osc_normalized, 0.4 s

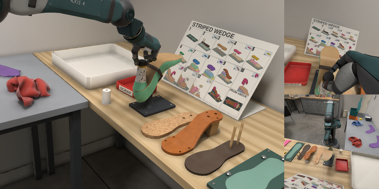R 767 -77 993, 26 33 -91, 79 -62 0, 12, tips 15 27 124, 15 64 125, 6 44 69. Camera -38 -565 1326, 77 46 -44, 54 -84 8

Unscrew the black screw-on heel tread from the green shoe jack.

[-0.001, 0.001, 0.000, -0.070, 0.059, 0.080, 0.99, 0.000, 0.000, 0.000, 0.000, 0.000, 0.000, 0.001, 0.001, -0.021]
